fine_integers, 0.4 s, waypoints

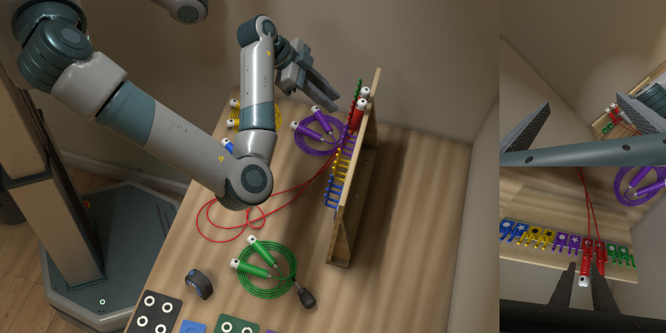R 647 -264 333, 62 -36 -70, 49 87 -1, 28. L 565 -55 641, 64 -71 -29, -75 -51 -41, 128. Camera 181 -1086 1426, 17 53 -83, 95 -31 -1
64720,-26420,33258,5978,22792,-2668,2752,56465,-5532,64100,18917,-14102,17107,12800

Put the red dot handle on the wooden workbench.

70460,-28567,29367,5902,22842,-2509,2752,56438,-5556,64092,18899,-14097,17130,12800
